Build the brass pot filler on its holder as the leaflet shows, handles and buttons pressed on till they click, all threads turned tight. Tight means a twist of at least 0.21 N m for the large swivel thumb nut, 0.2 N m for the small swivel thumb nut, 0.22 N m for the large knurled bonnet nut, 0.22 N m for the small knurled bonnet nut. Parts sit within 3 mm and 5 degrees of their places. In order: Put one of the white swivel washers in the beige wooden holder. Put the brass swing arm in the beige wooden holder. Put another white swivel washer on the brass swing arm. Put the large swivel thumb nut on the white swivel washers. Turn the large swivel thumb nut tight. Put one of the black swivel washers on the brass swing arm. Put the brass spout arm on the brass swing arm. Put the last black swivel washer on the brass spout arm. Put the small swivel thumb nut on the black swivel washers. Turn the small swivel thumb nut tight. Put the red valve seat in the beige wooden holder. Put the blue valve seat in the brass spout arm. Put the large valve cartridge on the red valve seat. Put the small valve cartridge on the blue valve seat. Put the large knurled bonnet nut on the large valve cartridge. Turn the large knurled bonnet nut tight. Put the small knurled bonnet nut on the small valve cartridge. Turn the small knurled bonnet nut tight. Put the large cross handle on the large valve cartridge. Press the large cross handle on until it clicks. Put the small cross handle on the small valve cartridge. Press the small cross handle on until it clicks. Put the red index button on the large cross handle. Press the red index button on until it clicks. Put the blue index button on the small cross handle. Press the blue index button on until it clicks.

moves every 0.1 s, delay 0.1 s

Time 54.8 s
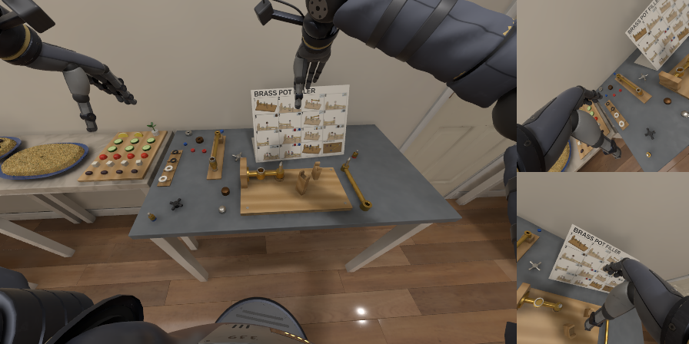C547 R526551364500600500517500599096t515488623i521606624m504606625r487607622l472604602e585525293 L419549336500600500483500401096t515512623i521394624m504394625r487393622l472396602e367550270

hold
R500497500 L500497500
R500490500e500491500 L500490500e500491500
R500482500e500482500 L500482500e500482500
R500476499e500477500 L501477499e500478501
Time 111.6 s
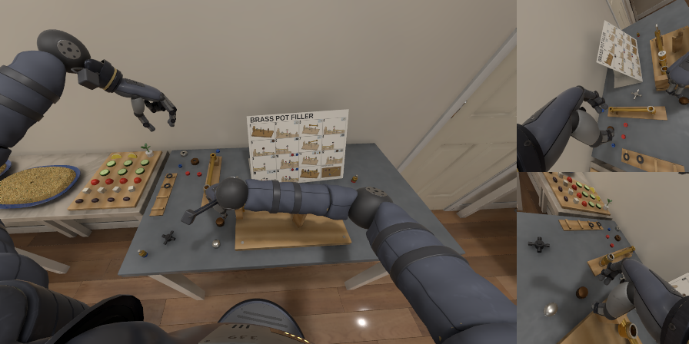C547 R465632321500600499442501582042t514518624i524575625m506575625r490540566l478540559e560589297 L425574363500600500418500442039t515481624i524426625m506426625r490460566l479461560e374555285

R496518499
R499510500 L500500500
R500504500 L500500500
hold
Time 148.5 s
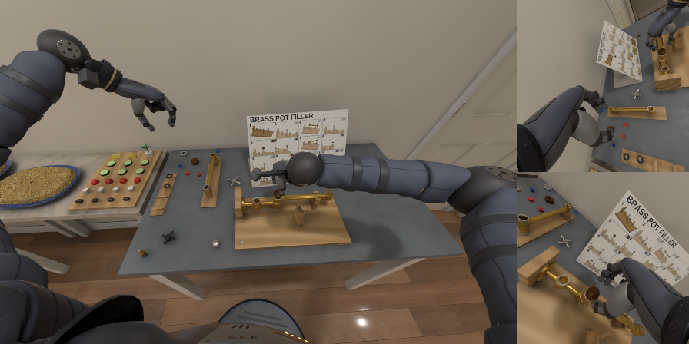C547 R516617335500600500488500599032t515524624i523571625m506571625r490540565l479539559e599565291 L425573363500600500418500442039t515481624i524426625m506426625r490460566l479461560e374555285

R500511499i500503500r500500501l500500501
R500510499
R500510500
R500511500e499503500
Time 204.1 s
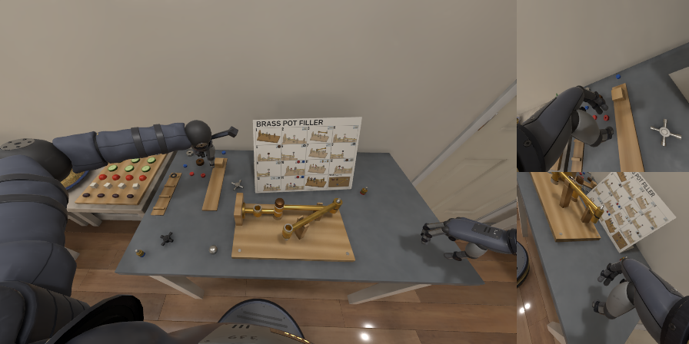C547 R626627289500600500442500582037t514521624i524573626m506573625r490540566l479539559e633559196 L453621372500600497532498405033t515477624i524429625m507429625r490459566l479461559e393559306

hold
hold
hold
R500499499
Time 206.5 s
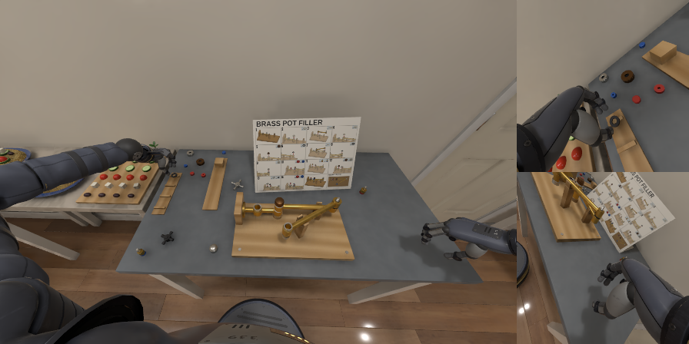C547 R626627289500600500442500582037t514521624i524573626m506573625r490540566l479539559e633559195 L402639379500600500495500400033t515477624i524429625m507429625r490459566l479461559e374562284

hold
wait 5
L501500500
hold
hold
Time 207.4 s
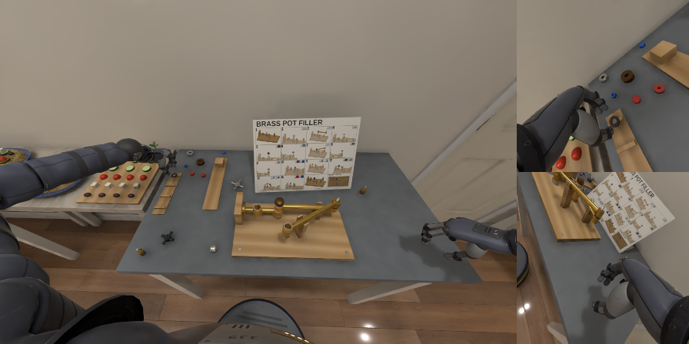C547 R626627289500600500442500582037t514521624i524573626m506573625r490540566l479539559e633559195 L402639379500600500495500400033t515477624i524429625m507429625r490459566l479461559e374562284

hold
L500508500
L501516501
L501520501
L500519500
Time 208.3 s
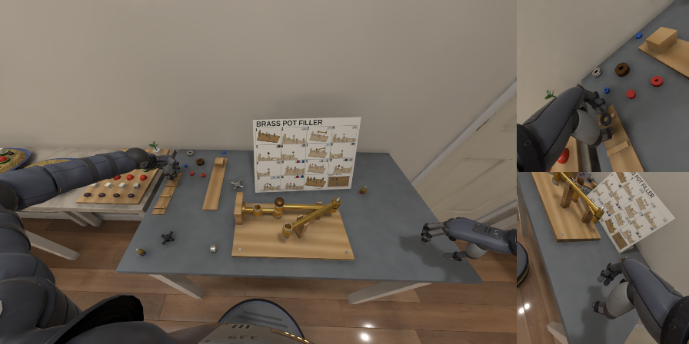C547 R626627289500600500442500582037t514521624i524573626m506573625r490540566l479539559e633559195 L403649379500600500495500400033t515477624i524429625m507429625r490459566l479461559e376566287

L500500500
Lt500497500i500504500m500504500
Lt500496500i500505500m500505500
Lm500505500
Lt500496500i500505500m500505500
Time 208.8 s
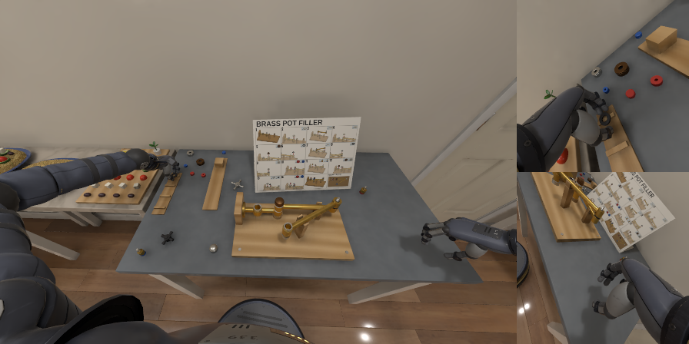C547 R626627289500600500442500582037t514521624i524573626m506573625r490540566l479539559e633559195 L403649379500600500495500400026t515475624i524433625m506433625r490459566l479461559e376566287

Li500505500m500505500
Lt500502500i500505500m500501500
Lt500501500i500501500m500501500
Lt500493498i500502499m500503498r500500499
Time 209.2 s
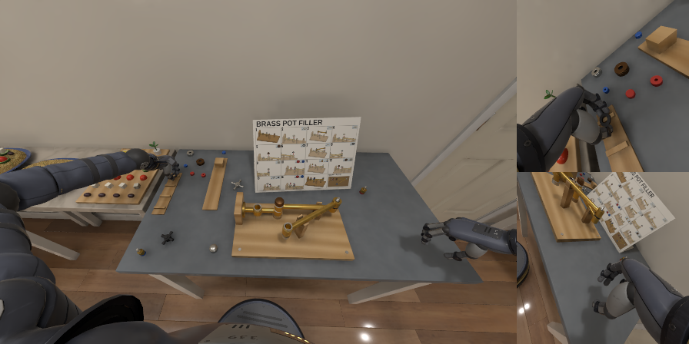C547 R626627289500600500442500582037t514521624i524573626m506573625r490540566l479539559e633559195 L403649379500600500495500400023t515475624i524437626m507436626r490459566l479461559e376566287

Lt501486497i499503499m499506498r500500497l500500497
Lt501491498i499502499m500504498
Lt501491498i499503499m500505498r500500497l501500497
Lt501490498i499504499m500506498r500500497l501499498
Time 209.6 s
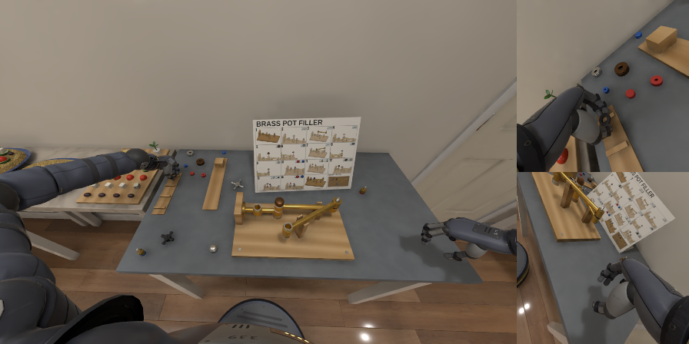C547 R626627289500600500442500582037t514521624i524573626m506573625r490540566l479539559e633559195 L403649379500600500495500400021t515472624i523437625m506436625r490459564l479461557e376566287

Li500505499l501499498
Lr500500497l500500498
Lt500490498r500500497l500500498
L500499500l500500498
L500493500r500499497l500499498
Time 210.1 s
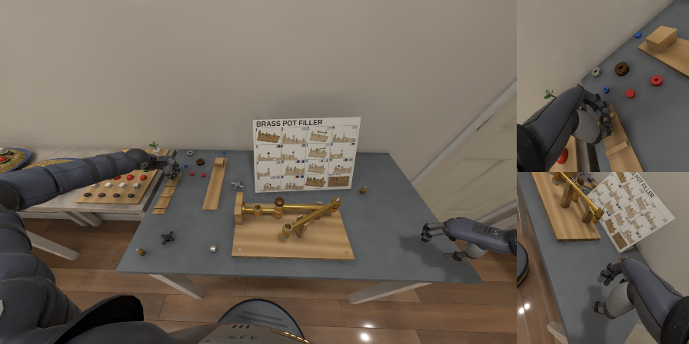C547 R626627289500600500442500582037t514521624i524573626m506573625r490540566l479539559e633559195 L403649379500600500495500400020t516472624i524438625m506436625r490460560l479460553e376566287

L501486500
L505483498500502500500
L511483496499503500500r500499499l500499499
L524483493499506500500e498492498
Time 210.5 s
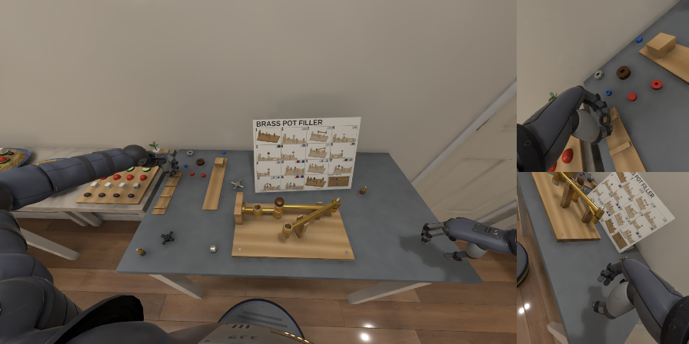C547 R626627289500600500442500582037t514521624i524573626m506573625r490540566l479539559e633559195 L404643379500600500493500400020t516472624i524438625m506436625r490459557l478459552e375564285

L535482490500509500500e499492500
L543482486500510500500r499499499e499492500
L547481484500511500500
L548481484500513500500t500489497m500507497
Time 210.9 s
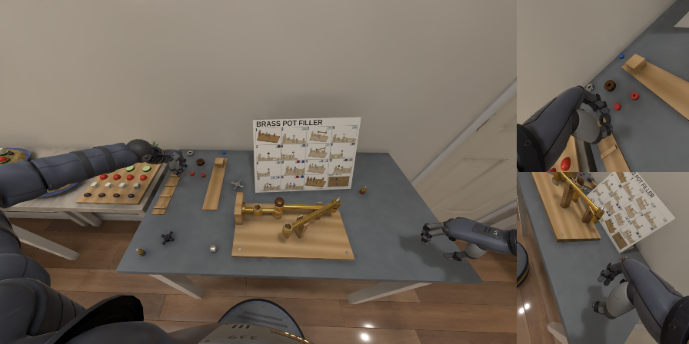C547 R626627289500600500442500582037t514521624i524573626m506573625r490540566l479539559e633559195 L420635373500600500481500402020t515472624i524438625m506436625r490458556l478458551e374560286

L548481484500513499500t500487496i499505498m500508497
L548482484499513499500t500489497i499504498m500507497
L548482484499513500500i499504499m499506498
L549483484500513500500
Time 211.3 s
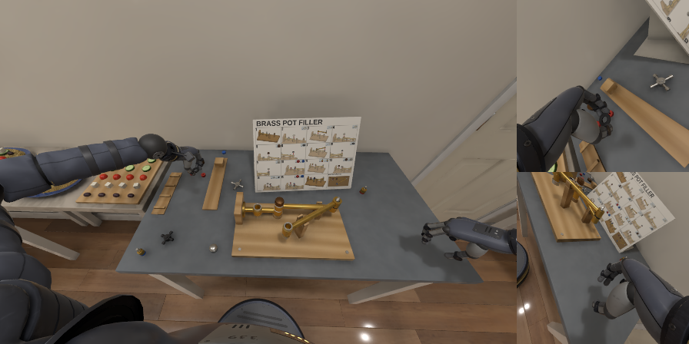C547 R626627289500600500442500582037t514521624i524573626m506573625r490540566l479539559e633559195 L441627366500600500462500408020t515472624i524438625m507437625r489457556l478458551e377559289

L549483484500513500500e512496516
L548484483500513500500e514493518
L548484483500514499500
L548485483499514499500
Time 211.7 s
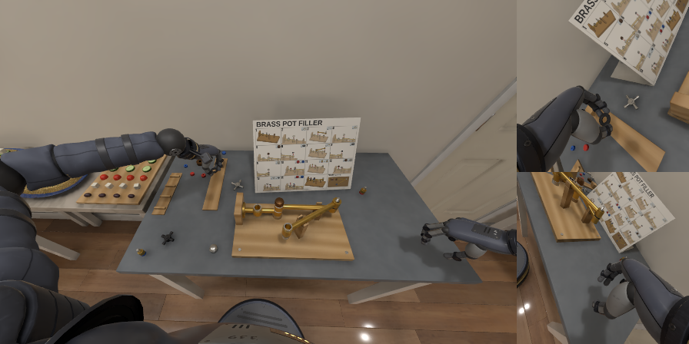C547 R626627289500600500442500582037t514521624i524573626m506573625r490540566l479539559e633559195 L462620359500600500444500417020t515472624i524438625m506436625r489457556l478458551e383558297

L549485483499513500500
L549486483500513500500
L550486483500514500500e526493523
L550488483500514500500e529493523
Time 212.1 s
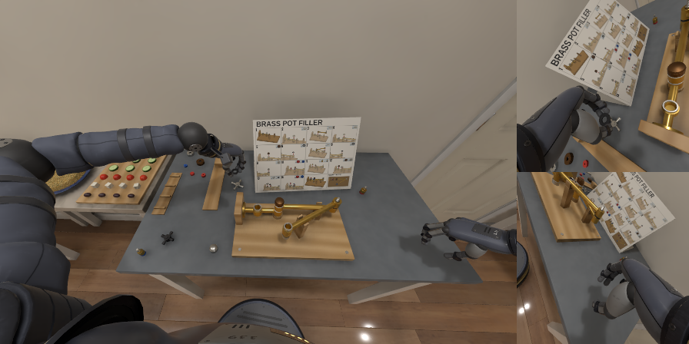C547 R626627289500600500442500582037t514521624i524573626m506573625r490540566l479539559e633559195 L484614351500600500428500430020t515472624i524438625m506436625r489457556l478458551e393556306

L549489483500513499500e532495523
L550490483500513499500e535495521
L550491483500514500500
L550492484500514500500
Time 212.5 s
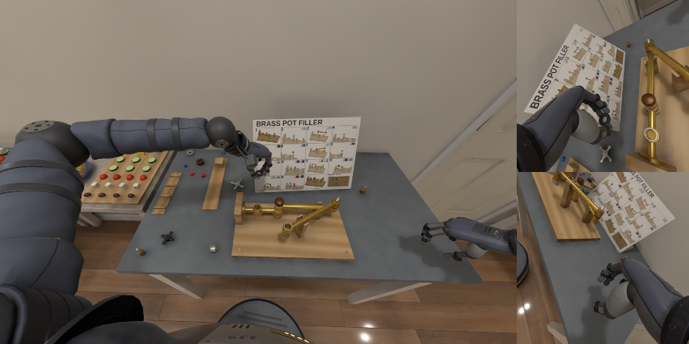C547 R626627289500600500442500582037t514521624i524573626m506573625r490540566l479539559e633559195 L506609343500600500415500447020t515472624i524438625m506436625r489457556l478458551e409554316

L550494484500513499500
L551495483500513499500
L551497483500513500500e547499512
L551500484500513500500e546499508
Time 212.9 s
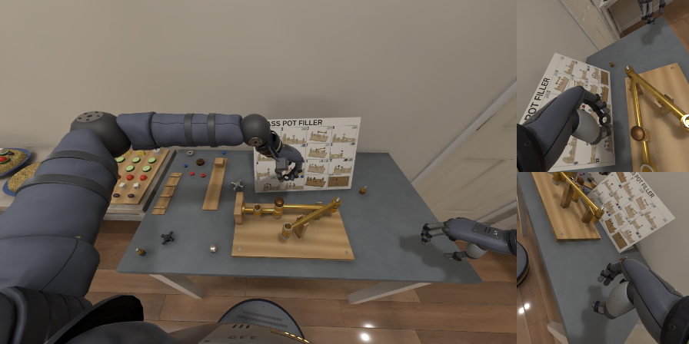C547 R626627289500600500442500582037t514521624i524573626m506573625r490540566l479539559e633558195 L528607336500600500406500465020t515472624i524438625m506436625r489457556l478458551e428554322

L551502485500512499500e547502506
L550505485500512499500i499505498m500507497
L549507485500512499500t500487497m500508497
L543511487500510500500t500485496i499506498
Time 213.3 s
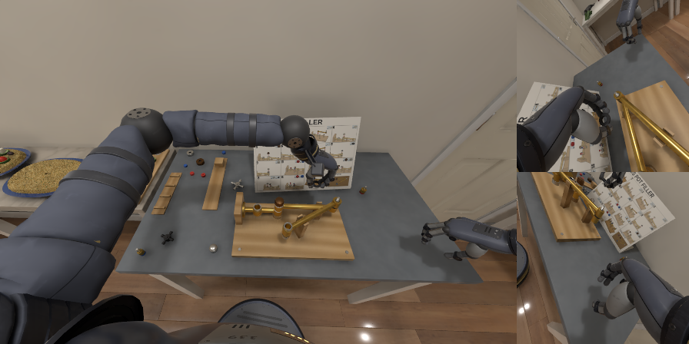C547 R626627289500600500442500582037t514521624i524573626m506573625r490540566l479539559e633559195 L551608329500600499401500484019t515472624i524438625m506437625r489457556l478458551e449556323

L535513490501508500500m500509496
L523514494501505499500
L512512497500503499500t501487497i499505499m500508497
L504507499t500489497i499504499m500507498
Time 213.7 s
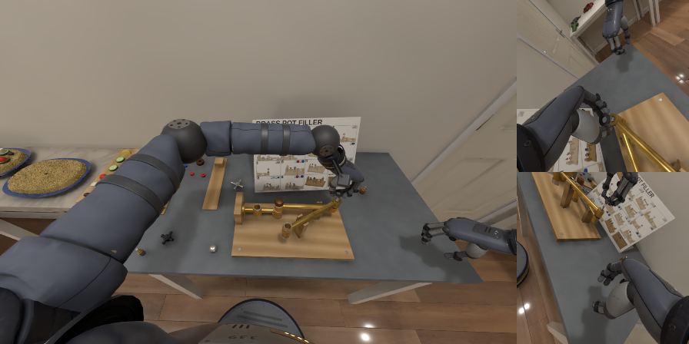C547 R625627289500600500442500582037t514521624i524573626m506573625r490540566l479539559e632559195 L564613325500600500400500494019t515472624i524438625m506437625r489457556l478458551e461561322

L500503500t500490497m500506498
hold
hold
L500500500
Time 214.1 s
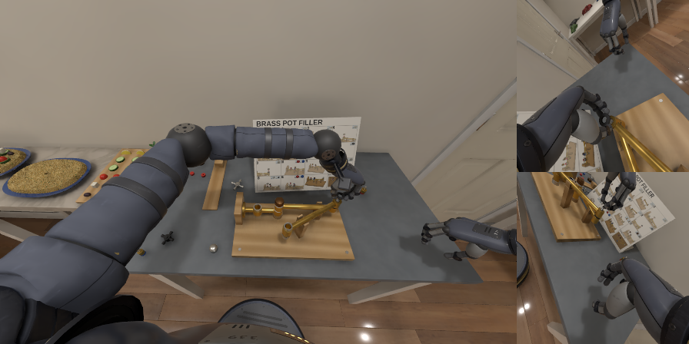C547 R626627289500600500442500582037t514521624i524573626m506573625r490540566l479539559e633559195 L565615325500600500400500495020t514472624i524438625m506436625r489457556l478458551e461561321

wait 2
L500502500
L500505499e501498500
L500508499
L500508500
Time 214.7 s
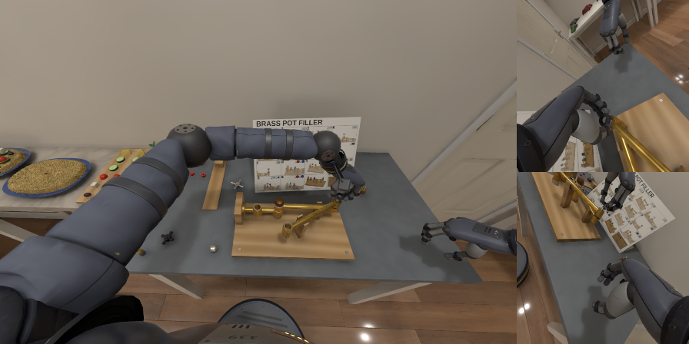C547 R626627289500600500442500582037t514521624i524573626m506573625r490540566l479539559e633559195 L565616325500600500400500495020t514472624i524438625m506436625r489457556l478458551e461561321

L499509500
L499508500
L500507500t502489498
L500505500t501492498i499503499m500505498
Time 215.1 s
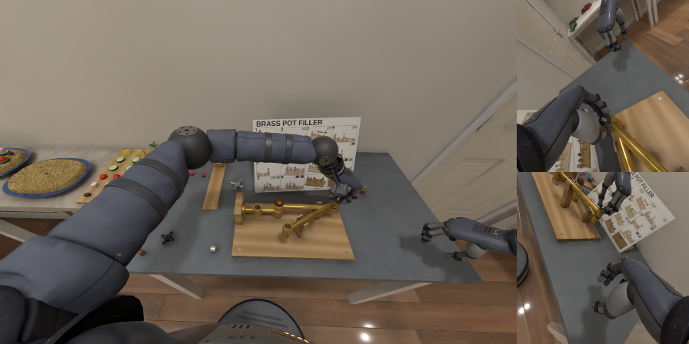C547 R626627289500600500442500582037t514521624i524573626m506573625r490540566l479539559e633559195 L565620325500600500400500495020t514472624i524438625m506436625r489457556l478458551e462564321

Lt500497500i500501500m500502500
Lt500501500i500499500m500499500
Lt500502500i500498500m500498500
Lt501503500i500497500m500497500
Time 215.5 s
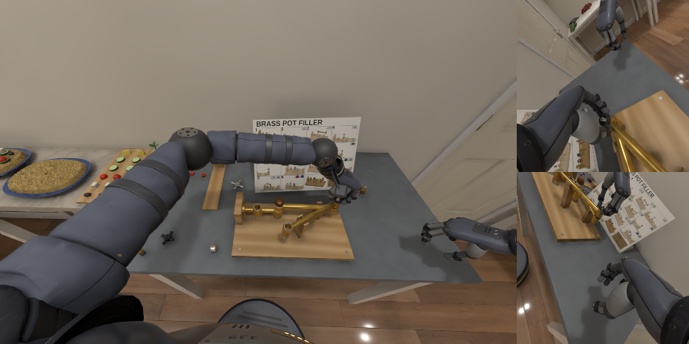C547 R626627289500600500442500582037t514521624i524573626m506573625r490540566l479539559e633559195 L565621325500600500400500495022t514473624i524437625m506435626r489457556l478458551e462564321

Lt501504500i500496500m500496500
Lt501505500i500493500m500494500r500501502l501502502
Lt501505500m500496500r500502506l500501503
Lt501503500r500501504l501502506
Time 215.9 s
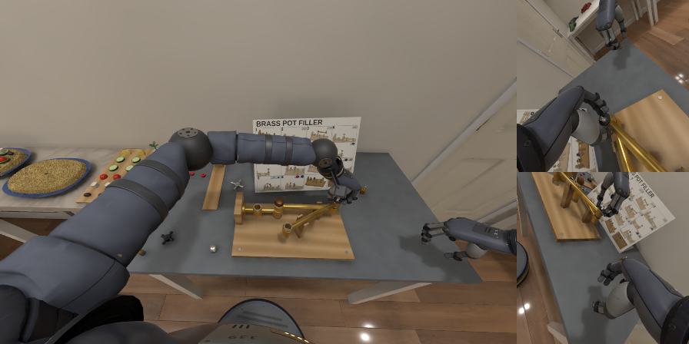C547 R626627289500600500442500582037t514521624i524573626m506573625r490540566l479539559e633559195 L565621325500600500400500495032t514478624i524431625m506430626r490458557l478459552e462564321

Lt501499500i500499500r500501503
Lr500500502l500500502
Ll500500502
Lt500498500r500500502
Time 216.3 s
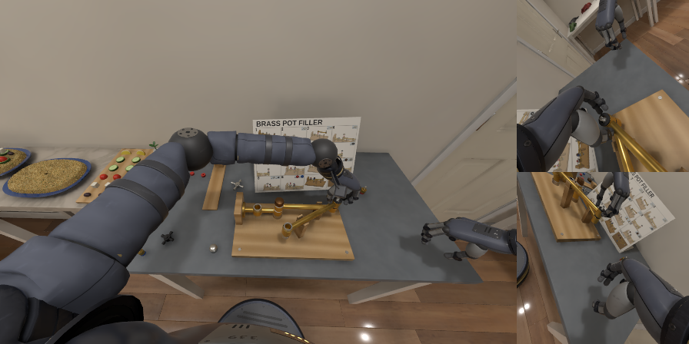C547 R626627289500600500442500582037t514521624i524573626m506573625r490540566l479539559e633559195 L565621325500600500400500495034t515478624i524429625m506429626r490459563l478460558e462564321

Lr500500502l501501503
Lt500498500r500500502l501500501
R499498500 L500499500r500500502l501500501
R496489501 L500491500
R490479503 L499483500
R476473508500499500500 L494477502500499500500
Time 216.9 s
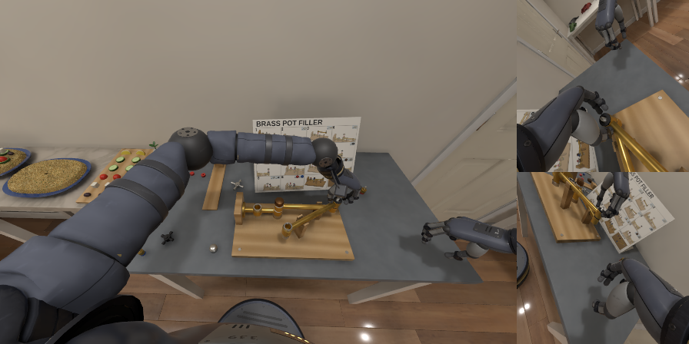C547 R624624289500600500442500582037t514521624i524573626m506573625r490540566l479539559e632558194 L565619325500600500400500495033t515477624i524429625m506429626r490459565l479461559e461562321

R463472512500497500500 L488475504500498500500t500501500
R455476515500497500500 L477472509500496500500
R451480515500498500500 L467471513500495500500e467481505
R449484514500498500500 L461473515500494500500e462481503
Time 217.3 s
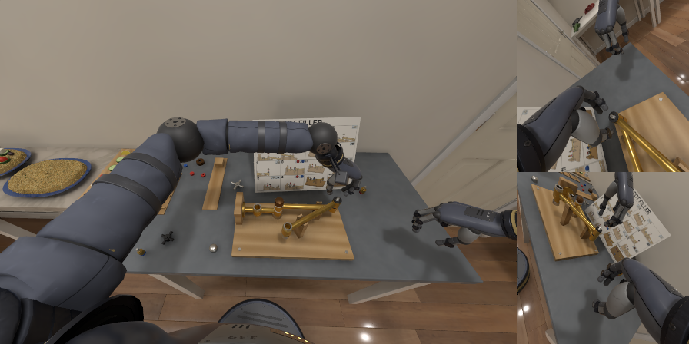C547 R608613295500600500440500580037t514521624i524573626m506573625r490540566l479539559e634557200 L558607328500600500400500491033t515477624i524429625m506429626r490459565l479461559e451555323

R448486514500497500500 L459476514500493500500e461485501
R448488513500497501500 L457478514499493500500e458486498
R448490512500498501500e505493536 L456480515499493500500e459488496
R447492511500498500500 L455482514500492501500
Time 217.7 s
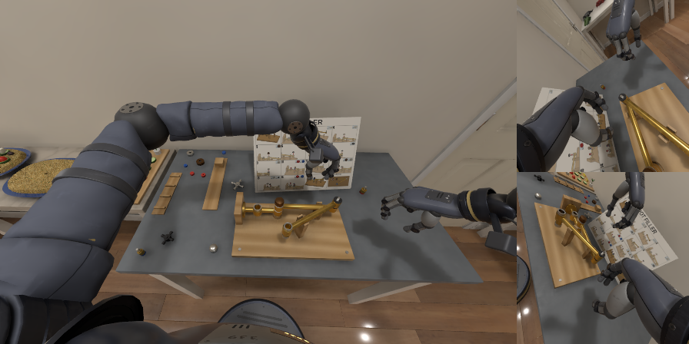C547 R586606301500600500436500577037t514521624i524573626m506573625r490540566l479539559e637554214 L540596334501600500402501480034t515478624i524429625m506429626r490459565l479461559e433548323

R446493510500498500500 L455483514500492501500
R446495509500498501500 L454485514500493501500
R447495508500498501500e494487550 L454484514500493500500
R446497506500498500500e489487555 L454486514500493500500
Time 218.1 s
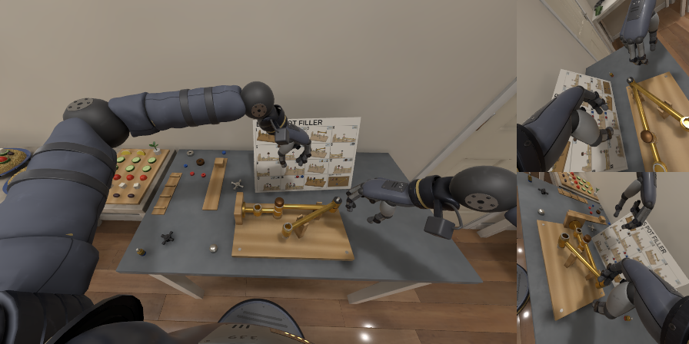C547 R562604305500600500434500575037t514521624i524573626m506573625r490540566l479539559e636550236 L520589340500600500405500469034t515478624i524429625m506429626r490459565l479461559e416547318

R446498505e484489557 L454486514499493500500
R445501504500499501500e479492557 L453487513499492501500
R446502503 L453488513500492501500
R446503501500499500500 L453487513500493500500
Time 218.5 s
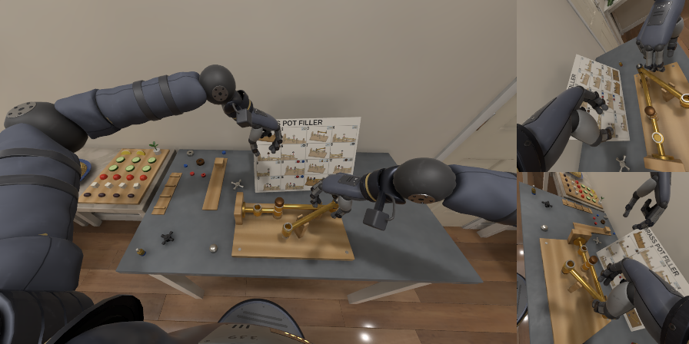C547 R539604308500600500432500573037t514521624i524573626m506573625r490540566l479539559e627546261 L499584347500600500409500458034t515478624i524429625m506429626r490459565l479461559e400546311

R446505500 L454487513500493500500e471497479
R446507499 L454488513500493500500e474496479
R447509497 L455488513500493501500
R448511496 L460489511500494501500
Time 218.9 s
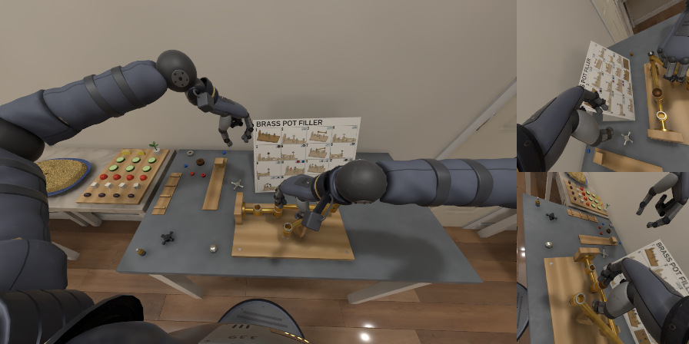C547 R515607308501600500432501573037t514521624i524573626m506573625r490540566l479539559e609548284 L479578353501600500414501449034t515478624i524429625m506429626r490459565l479461559e388545301

R448513494e449511537 L468490509500495500500
R449516493e447512532 L477492507500496500500
R450519492500501501500e447517527 L484495504
R452522490501502501500e446520520 L492498502500499500500
